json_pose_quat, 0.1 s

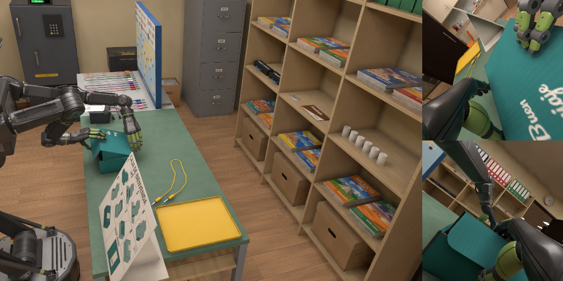R 443 7 947, 71 1 -70, 70 1 71, 79, tips 15 0 124, 21 95 125, 4 94 125, -13 95 121, -28 96 106. L 608 9 911, 10 -5 -99, -2 100 -5, 96, tips 15 12 123, 21 -106 124, 4 -106 125, -13 -107 122, -28 -103 103. Base. Camera 373 -1544 1899, 34 78 -52, 93 -36 7
{"right": {"position": [0.443, 0.007, 0.947], "rotation": [0.272, 0.648, 0.656, 0.275], "gripper": 0.079, "thumb": [0.015, 0.000, 0.124], "index": [0.021, 0.095, 0.125], "middle": [0.004, 0.094, 0.125], "ring": [-0.013, 0.095, 0.121], "little": [-0.028, 0.096, 0.106]}, "left": {"position": [0.608, 0.009, 0.911], "rotation": [0.048, -0.012, 0.998, -0.026], "gripper": 0.096, "thumb": [0.015, 0.012, 0.123], "index": [0.021, -0.106, 0.124], "middle": [0.004, -0.106, 0.125], "ring": [-0.013, -0.107, 0.122], "little": [-0.028, -0.103, 0.103]}, "base": [0.000, 0.000, 0.000]}

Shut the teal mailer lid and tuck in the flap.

{"right": {"position": [0.453, 0.006, 0.962], "rotation": [0.242, 0.660, 0.667, 0.247], "gripper": 0.080, "index": [0.021, 0.094, 0.125], "little": [-0.028, 0.096, 0.107]}, "left": {"position": [0.609, 0.007, 0.911], "rotation": [0.048, -0.012, 0.998, -0.025], "thumb": [0.015, 0.013, 0.123], "index": [0.021, -0.105, 0.124], "middle": [0.004, -0.107, 0.125], "ring": [-0.012, -0.106, 0.122], "little": [-0.028, -0.104, 0.103]}}
